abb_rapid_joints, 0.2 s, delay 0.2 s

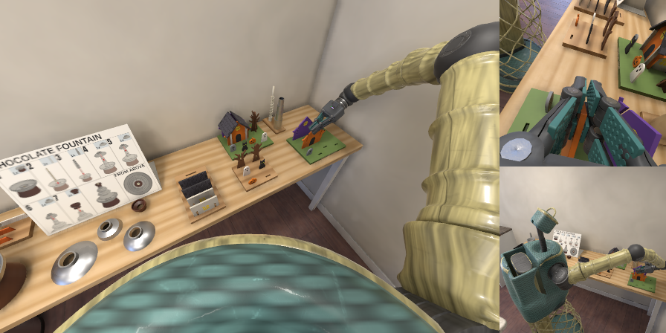R joints 113 28 12 66 16 -87 41, 806 -323 132, -39 72 -58, 88 48 0, 5. Torso joints 673. Base. Head -1 51. Camera 126 -2 696, 62 -1 -78, -2 -100 0
MoveAbsJ [113.3,27.8,11.6,66.1,16.2,-86.8,41.4], vmax, fine, tool0;
g_MoveTo 4.7;
Set_torso [673.3];
Set_base [0.0,0.0,0.0];
Set_head [-0.9,51.3];

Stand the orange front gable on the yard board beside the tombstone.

MoveAbsJ [112.9,27.8,11.7,65.8,16.3,-86.9,41.4], vmax, fine, tool0;
g_MoveTo 34.7;
